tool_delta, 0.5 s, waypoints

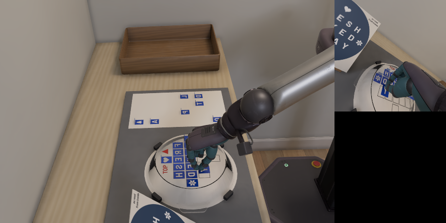R 54 659 574, -7 100 1, -99 -7 12, 0, tips 15 41 124, 16 53 125, 7 45 64, -10 42 58, -22 41 52. Base. Camera 750, -3 63 77, 100 4 0

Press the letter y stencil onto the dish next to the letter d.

R502498511500500500500t501506498i501494498m500500500r500499500l501500500 B500500500
